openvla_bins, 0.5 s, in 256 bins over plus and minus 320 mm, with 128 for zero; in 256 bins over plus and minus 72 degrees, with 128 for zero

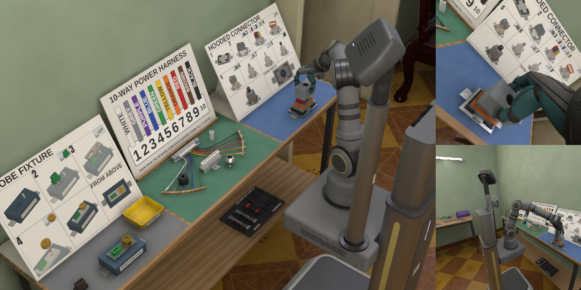R 314 -207 2231, 2 77 64, -77 -39 50, 38, tips 13 10 104, 18 60 106, 3 61 105. Base. Camera 1372, -2 -77 -64

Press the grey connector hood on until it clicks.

128 128 128 128 128 128 73 127 128 128 128 128 128 128 128 128 128 128 128
